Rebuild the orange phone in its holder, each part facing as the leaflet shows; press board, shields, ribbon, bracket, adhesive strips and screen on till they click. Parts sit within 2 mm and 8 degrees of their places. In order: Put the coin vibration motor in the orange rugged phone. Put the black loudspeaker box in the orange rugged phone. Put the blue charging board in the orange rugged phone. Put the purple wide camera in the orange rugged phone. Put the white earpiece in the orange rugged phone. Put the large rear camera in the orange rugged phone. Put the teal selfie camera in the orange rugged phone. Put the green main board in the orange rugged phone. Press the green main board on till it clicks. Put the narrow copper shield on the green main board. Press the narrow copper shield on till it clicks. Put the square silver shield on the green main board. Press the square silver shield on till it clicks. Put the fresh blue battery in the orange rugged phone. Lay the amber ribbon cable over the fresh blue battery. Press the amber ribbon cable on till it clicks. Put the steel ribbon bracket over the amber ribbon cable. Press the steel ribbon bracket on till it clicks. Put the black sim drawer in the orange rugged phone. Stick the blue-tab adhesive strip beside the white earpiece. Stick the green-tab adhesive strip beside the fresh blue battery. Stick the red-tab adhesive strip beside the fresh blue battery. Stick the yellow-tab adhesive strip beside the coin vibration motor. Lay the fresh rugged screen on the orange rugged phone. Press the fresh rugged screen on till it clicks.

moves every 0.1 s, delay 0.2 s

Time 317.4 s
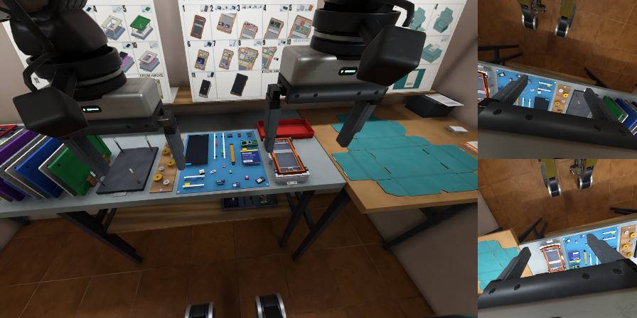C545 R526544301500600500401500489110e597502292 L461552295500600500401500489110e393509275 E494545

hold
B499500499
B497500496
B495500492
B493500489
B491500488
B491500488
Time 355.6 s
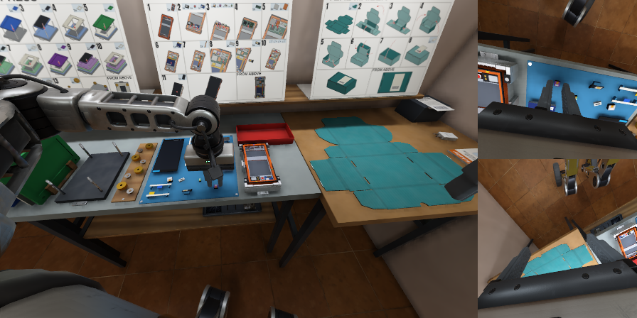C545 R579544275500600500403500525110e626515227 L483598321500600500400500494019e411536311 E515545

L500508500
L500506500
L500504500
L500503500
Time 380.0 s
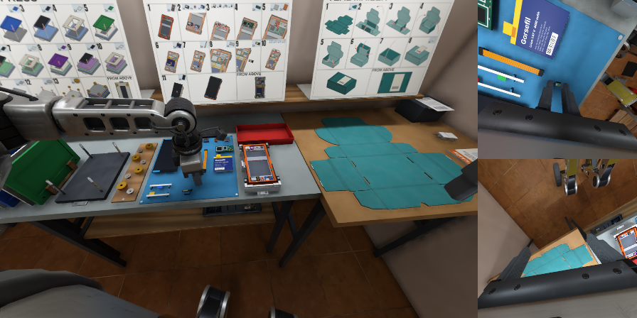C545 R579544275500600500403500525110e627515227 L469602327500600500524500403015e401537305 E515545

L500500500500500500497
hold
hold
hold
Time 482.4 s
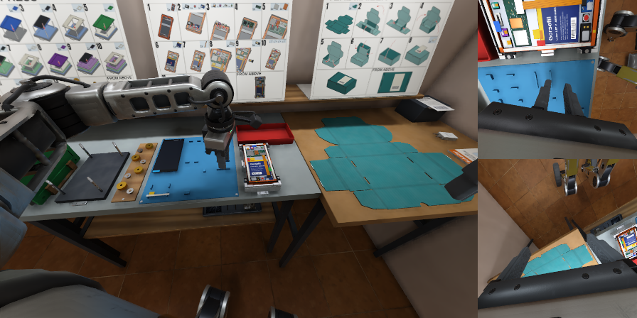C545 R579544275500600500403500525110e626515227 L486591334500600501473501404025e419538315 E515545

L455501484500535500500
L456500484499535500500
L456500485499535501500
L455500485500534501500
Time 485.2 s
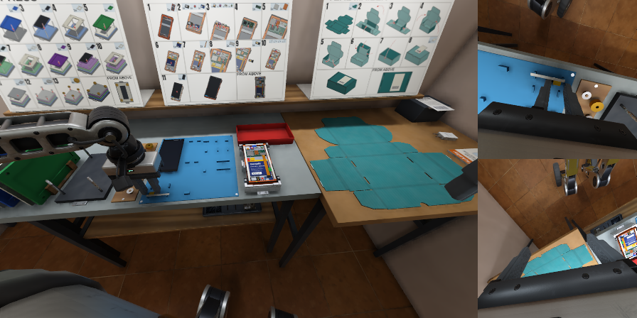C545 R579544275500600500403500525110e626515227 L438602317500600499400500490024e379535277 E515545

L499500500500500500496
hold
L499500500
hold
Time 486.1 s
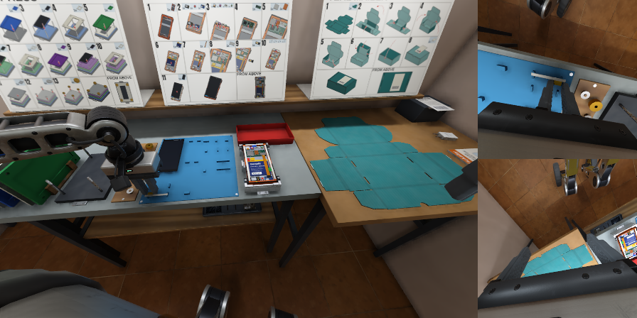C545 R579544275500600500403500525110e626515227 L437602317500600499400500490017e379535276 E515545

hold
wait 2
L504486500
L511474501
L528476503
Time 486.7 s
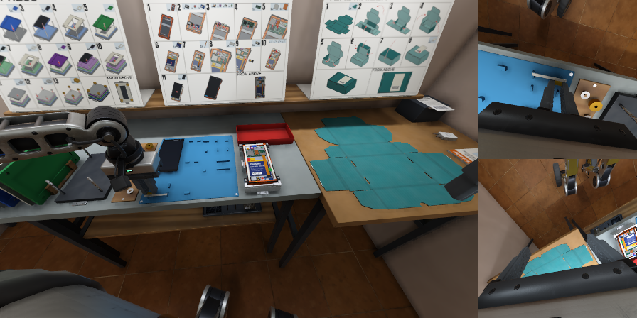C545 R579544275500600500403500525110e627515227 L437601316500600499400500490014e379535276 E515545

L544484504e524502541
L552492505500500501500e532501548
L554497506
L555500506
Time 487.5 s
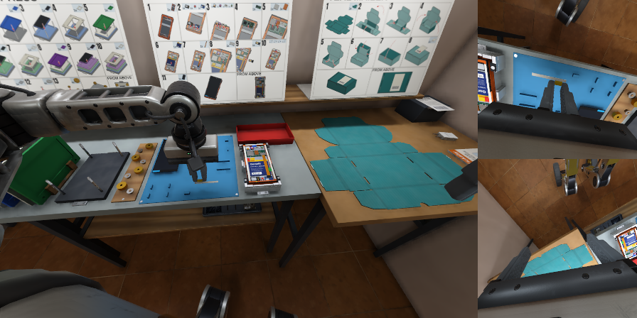C545 R579544275500600500403500525110e627515227 L476592321498600499400498490014e403537306 E515545

L554500505500501500500e553498519
L548500505
L540500504
L528503503
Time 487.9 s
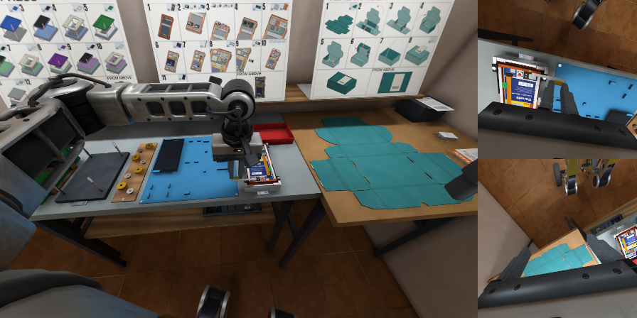C545 R579544275500600500403500525110e626515227 L500592323497600499400497491014e427538317 E515545

L517505502
L508504501
L503501501501500500500
hold
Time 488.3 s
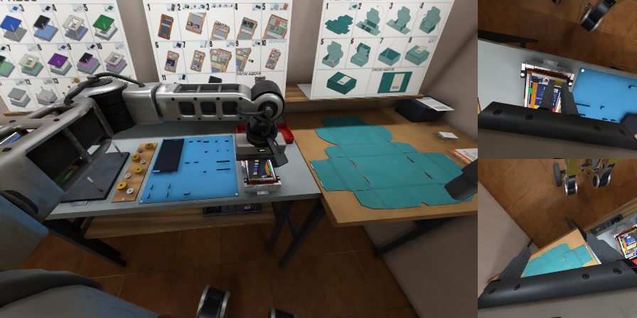C545 R579544275500600500403500525110e626515227 L511593324497600499400497491014e440538320 E515545

L499500500
hold
hold
hold
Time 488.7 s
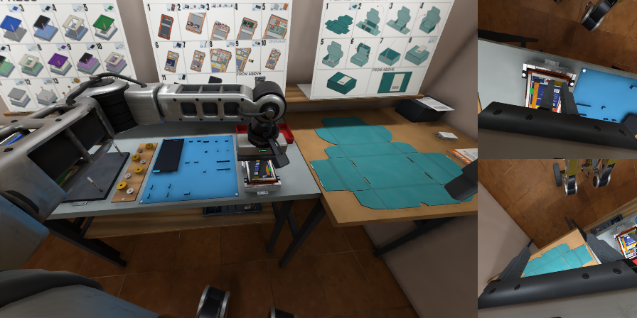C545 R579544275500600500403500525110e626515227 L511593324497600500400497491014e441538320 E515545

L501502500
L501503500499500499500
L500504500
hold
L500502500
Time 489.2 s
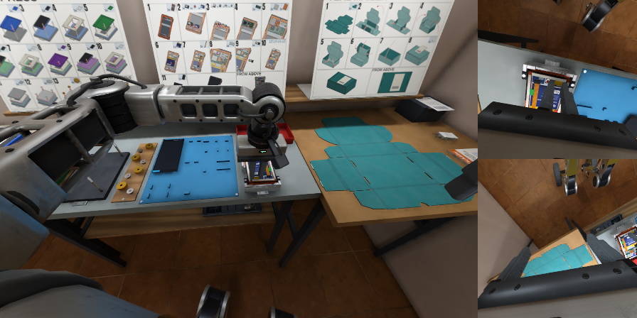C545 R579544275500600500403500525110e626515227 L511594324498600499400498491014e441539320 E515545

hold
L500500500
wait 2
L500500500500501500503
hold
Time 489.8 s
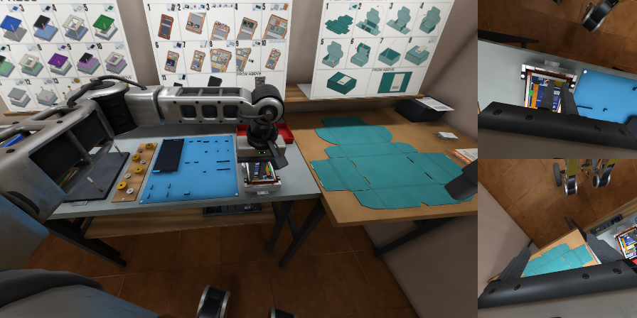C545 R579544275500600500403500525110e626515227 L511595324498600499400498491014e441539320 E515545

hold
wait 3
L500497500
L501495500
L505497499
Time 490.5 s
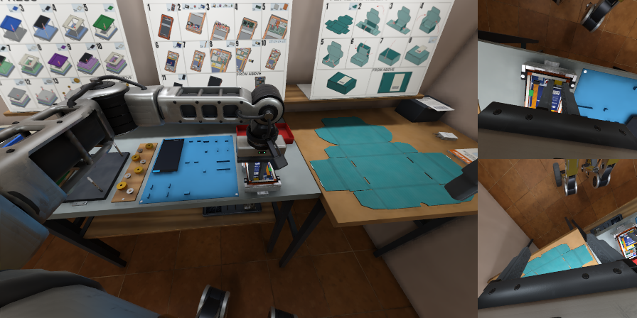C545 R579544275500600500403500525110e626515227 L511595324498600499400498492017e441539320 E515545

L509499498501499499484
L510500497501499498500
L510500497
L506502498500500499500
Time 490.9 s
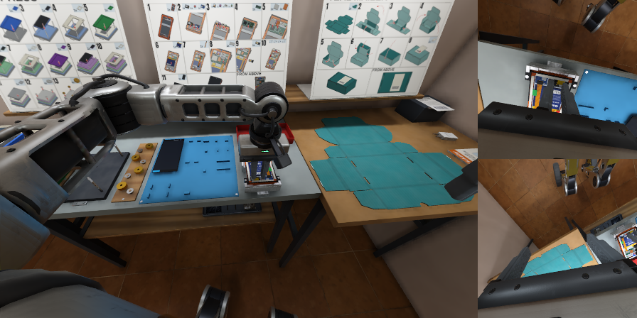C545 R579544275500600500403500525110e626515227 L513593324498600500400498491002e442539320 E515545

L502503499
L500504500
L500504500
L500503500
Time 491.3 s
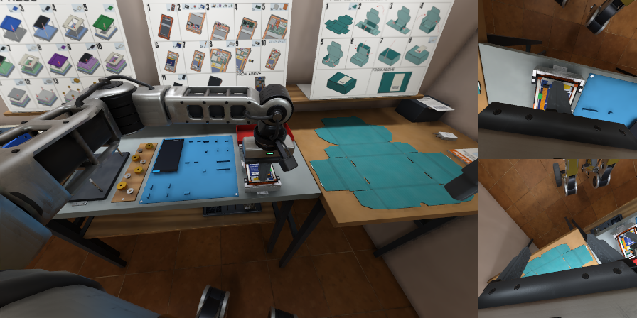C545 R579544275500600500403500525110e626515227 L516594323500600500400500491000e444539320 E515545

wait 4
L500499500
L497495501500500500540
L487492506500500500540
L475491511500500500540
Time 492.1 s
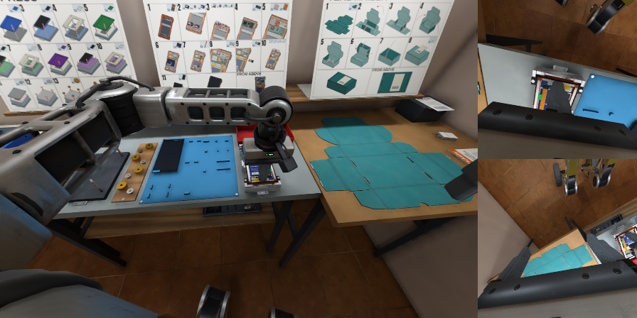C545 R579544275500600500403500525110e626515227 L516595323500600500400500491000e444539320 E515545

L464494515500500500540
L456498518500500500540
L453500520500500500515
L453501520
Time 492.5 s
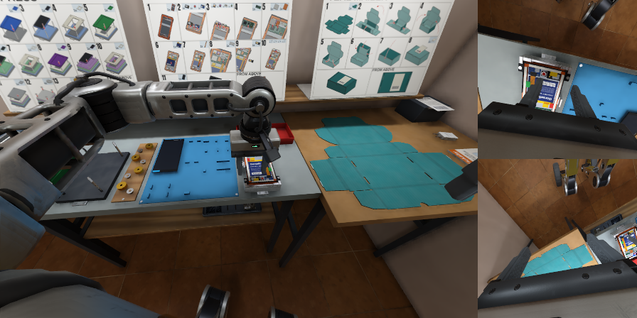C545 R579544275500600500403500525110e626515227 L506591327500600500400500491069e434538319 E515545

L453500519
L453500519
L453500520
L453500520
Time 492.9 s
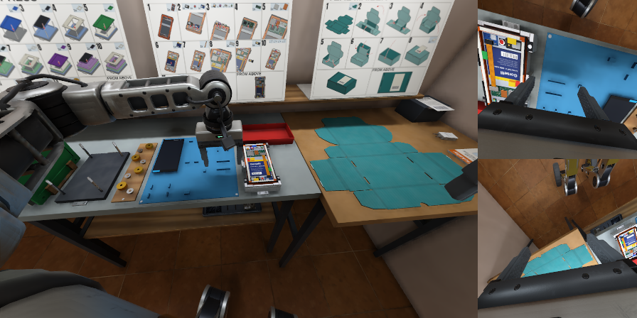C545 R579544275500600500403500525110e626515226 L485591336500600500400500491084e416537313 E515545

L453500520
L453500520
L453501519
L455502518500500501500
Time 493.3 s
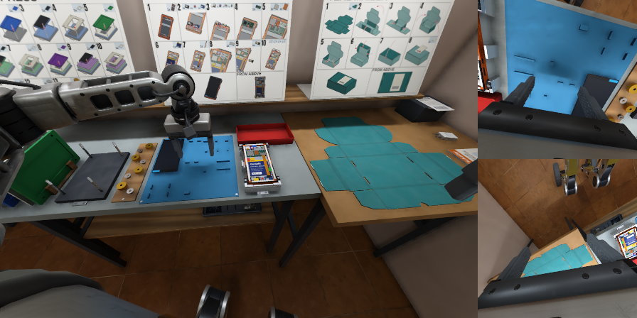C545 R579544275500600500403500525110e627515226 L464591345501600500400501491084e403537306 E515545

L462506516
L471511513
L482513508
L491513504
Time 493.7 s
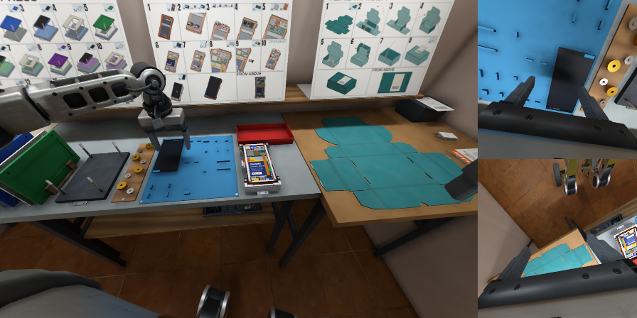C545 R579544275500600500403500525110e627515227 L444593353500600500400500491084e396536300 E515545

L497508501
hold
hold
hold
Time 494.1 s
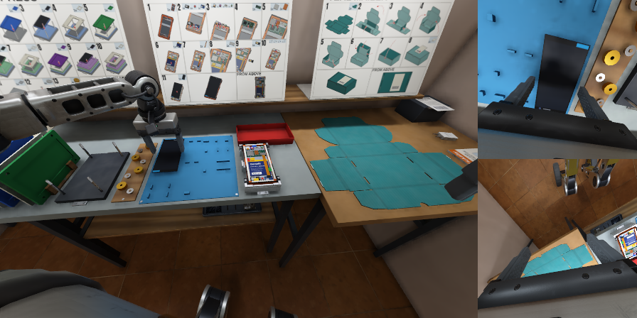C545 R579544275500600500403500525110e626515226 L439598355500600500400500491084e394538298 E515545

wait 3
L500504500
L500508500499500499500
L500509500
L500507500
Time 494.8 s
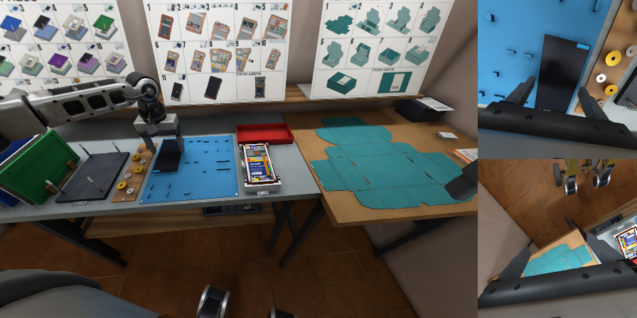C545 R579544275500600500403500525110e626515227 L439599355500600500400500491084e394538298 E515545

L500504500
L500502500
hold
hold
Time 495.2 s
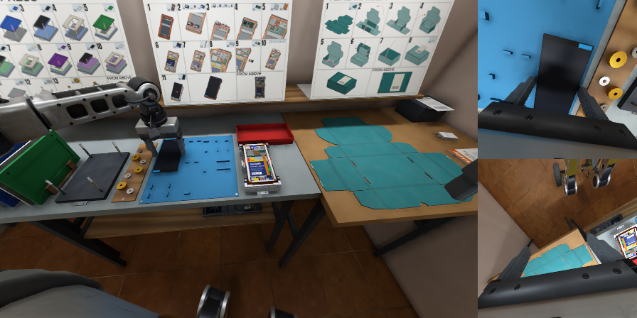C545 R579544275500600500403500525110e626515227 L439601355501600499400501491084e395539299 E515545

hold
L500500500500500500495
hold
L500500500500500500495
hold
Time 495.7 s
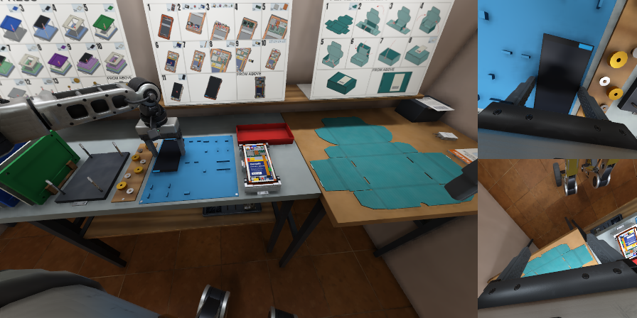C545 R579544275500600500403500525110e626515227 L439601355501600499400501491079e395539299 E515545

hold
hold
L500500500500500500495
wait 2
L503488499e500493501
L508477498
L522475496
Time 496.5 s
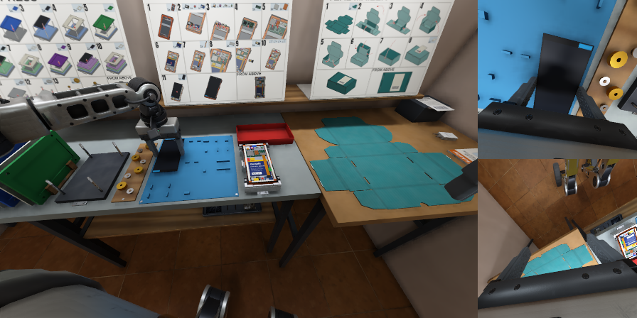C545 R579544275500600500403500525110e626515227 L439602355501600499400500491078e395539299 E515545

L537481493
L546489492
L549496491
L549500491
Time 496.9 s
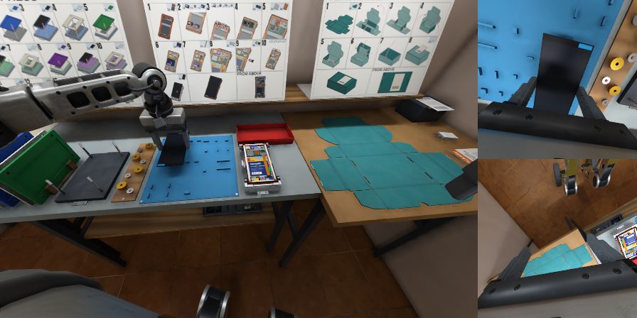C545 R579544275500600500403500525110e627515227 L449592353500600499400500491078e398536302 E515545

L549500491
L549500491501500500500
L549500491e533499516
L549500491e536499515
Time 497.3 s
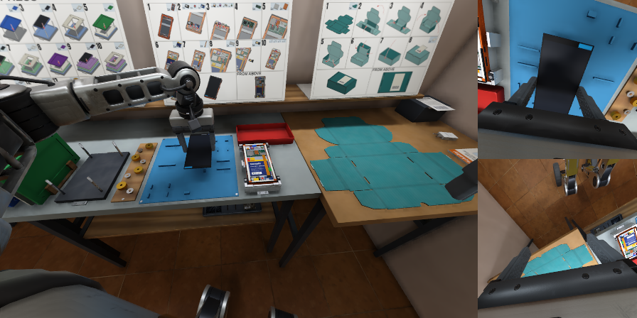C545 R579544275500600500403500525110e626515227 L471591349500600499400500491078e410537310 E515545

L549500491e537499513
L548500491
L546499491
L541500492
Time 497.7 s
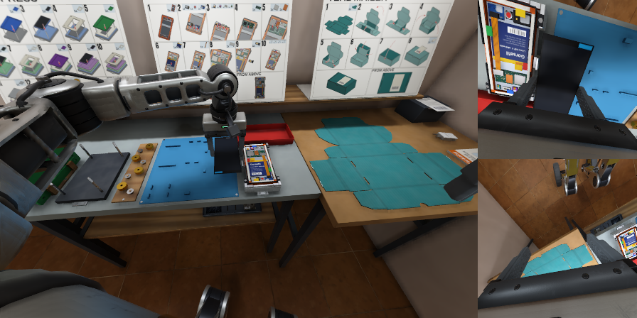C545 R579544274500600500403500525110e627515227 L492591345500600500400500491078e426537317 E515545

L533501493
L523503495
L514504497
L507503499
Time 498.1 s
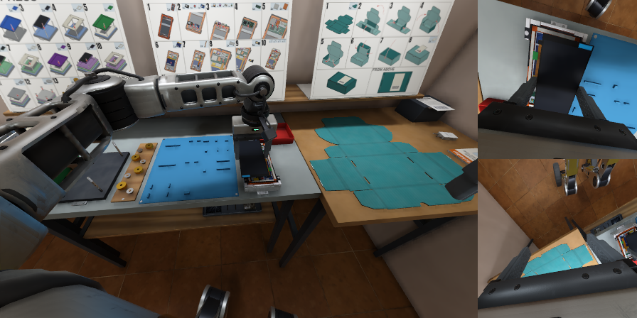C545 R579544275500600500403500525110e626515227 L510591342500600500400500491078e442537320 E515545

hold
hold
hold
hold
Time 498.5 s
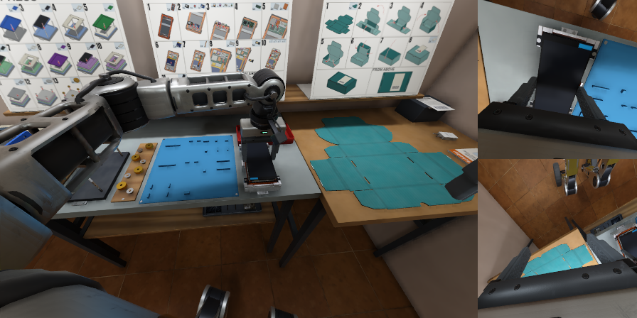C545 R579544275500600500403500525110e626515227 L514593341500600500400500491078e445537320 E515545

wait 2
L500502500
L500504500500500501500
L500504500
L500502500
L500502500
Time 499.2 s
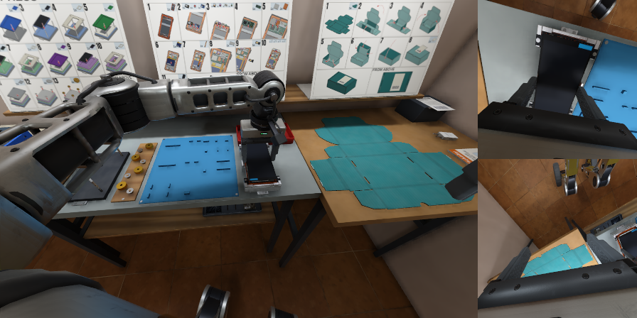C545 R579544275500600500403500525110e626515227 L514594341499600500400499491078e446538320 E515545

L500502500
hold
L500501500
hold
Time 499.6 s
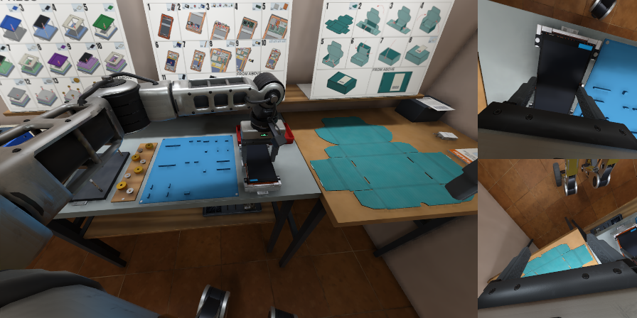C545 R579544275500600500403500525110e626515227 L514594341499600500400499491078e446538320 E515545

hold
L500500500500500500510
L500500500500500500503
hold
L500499500
hold
L500500500500500500495
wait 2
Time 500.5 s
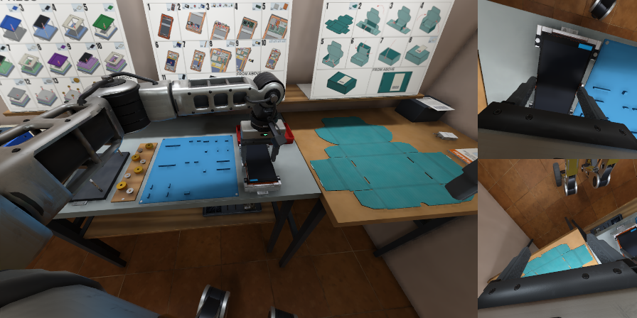C545 R579544275500600500403500525110e626515227 L514594341499600500400499491081e446538320 E515545

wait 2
L500496500
L500493500
hold
L500499500500500500460
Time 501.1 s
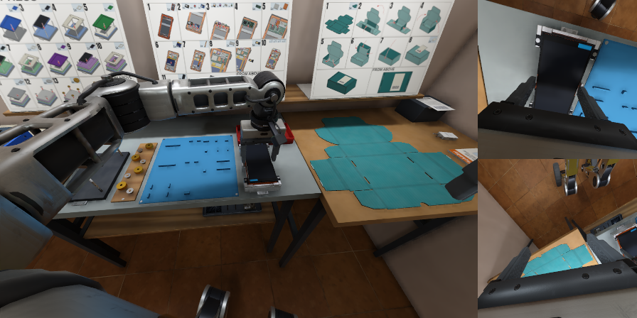C545 R579544275500600500403500525110e626515227 L514593341499600500400499491082e446538320 E515545

L500500500500500500460
L500500500500500499460
L500500500500500499460
L500500500500500500460
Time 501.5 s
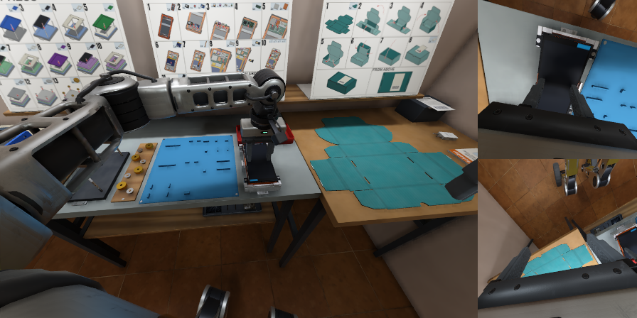C545 R579544275500600500403500525110e626515227 L514593341499600500400499491040e446537320 E515545

L500500500
hold
L500502500
L500504500
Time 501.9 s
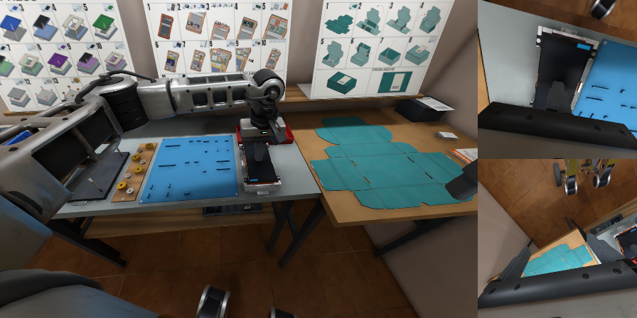C545 R579544275500600500403500525110e626515227 L514593341500600500400500491000e445537320 E515545

L500504500
L500504500
L500505500
L500506500
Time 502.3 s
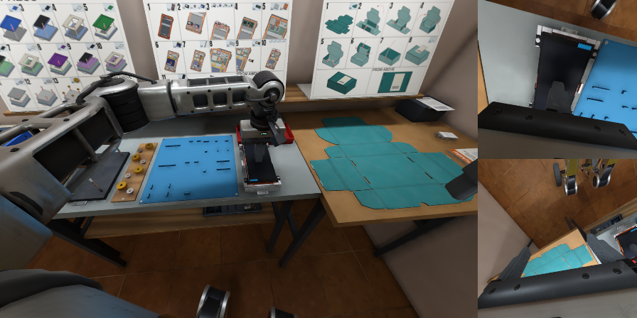C545 R579544275500600500403500525110e627515227 L514594341500600500400500491000e445538320 E515545

L500508500
L500510500
L500512500
L500513500
hold
L500513500
hold
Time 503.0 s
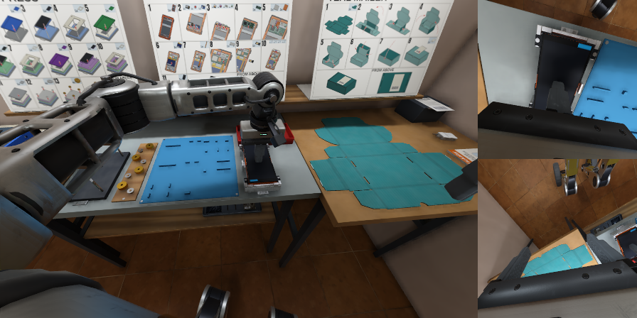C545 R579544275500600500403500525110e627515227 L514594341500600500400500491000e446538321 E515545

hold
L500500500
L500485500499500500540
L500465499500500499540
L498452495501500500540
L493457485500500500521
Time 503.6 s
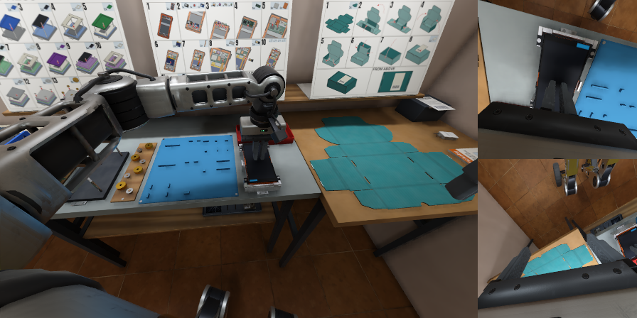C545 R579544274500600500403500525110e626515226 L514589341500600499400500491025e445537320 E515545

L490468477
L489485476
L490498479
L494503487
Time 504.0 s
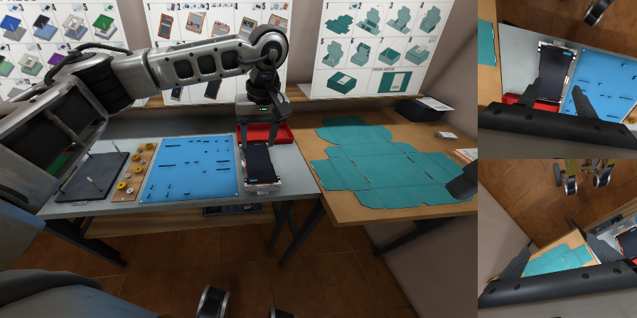C545 R579544275500600500403500525110e627515227 L511573334501600500400501491060e442529320 E515545

hold
hold
hold
hold
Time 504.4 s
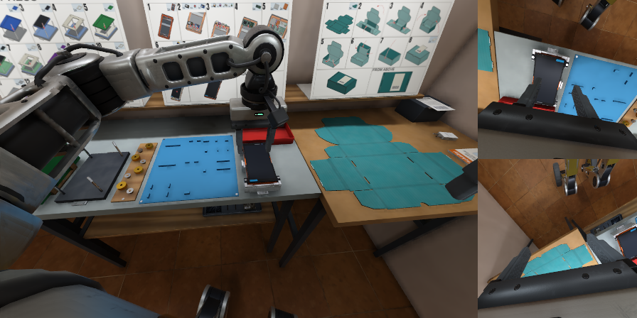C545 R579544275500600500403500525110e626515227 L509573329500600500400500491060e438529320 E515545

hold
hold
hold
hold
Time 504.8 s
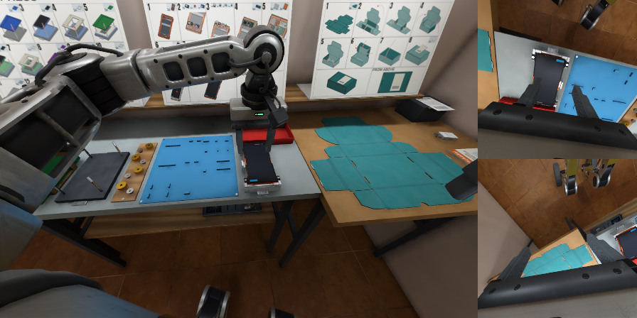C545 R579544275500600500403500525110e626515227 L509573329500600500400500491060e438529320 E515545

hold
hold
hold
hold
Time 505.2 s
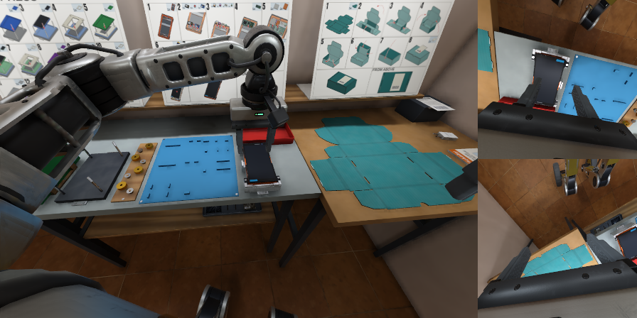C545 R579544275500600500403500525110e626515227 L509573329500600500400500491060e438529320 E515545

done
